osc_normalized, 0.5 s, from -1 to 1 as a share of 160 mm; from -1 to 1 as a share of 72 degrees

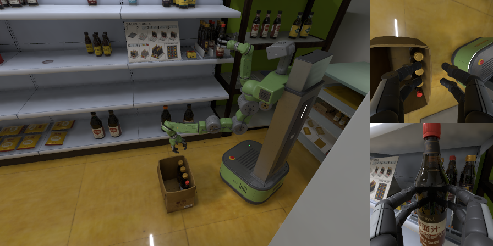R 607 -78 1063, 100 -1 0, -1 -100 1, 57, tips 19 -35 146, 18 39 146, -18 38 146, -18 -35 146. L 371 501 402, -13 -34 -93, -35 -86 36, 39, tips 19 28 146, 18 -27 147, -18 -27 146, -18 28 146. Base. Camera -497 1189 1489, 61 -51 -60, -62 -78 3

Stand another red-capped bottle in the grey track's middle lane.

[0.490, -0.238, -0.010, -0.003, -0.005, -0.004, 0.32, 0.000, 0.000, 0.000, 0.000, 0.000, 0.000, 0.000, 0.000, 0.000, 0.000, 0.000, 0.000, 0.000, 0.000, 0.000, 0.000, 0.000, 0.000, 0.38, 0.000, 0.000, 0.000, 0.000, 0.000, 0.000, 0.000, 0.000, 0.000, 0.000, 0.000, 0.000, 0.000, 0.000, 0.000]
